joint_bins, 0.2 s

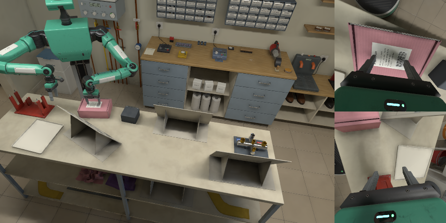R joints 87 44 -97 126 -114 86 8, 502 -168 198, 27 -7 -96, 93 -24 28, 70. L joints 57 31 -72 107 61 -97 -126, 520 100 101, 2 0 -100, 27 96 0, 82. Torso joints 751. Base. Camera 1946 270 1308, -68 22 -70, 27 96 4

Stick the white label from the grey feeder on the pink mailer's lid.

128 128 128 128 128 128 128 163 128 128 128 128 128 128 128 191 128 128 128 128
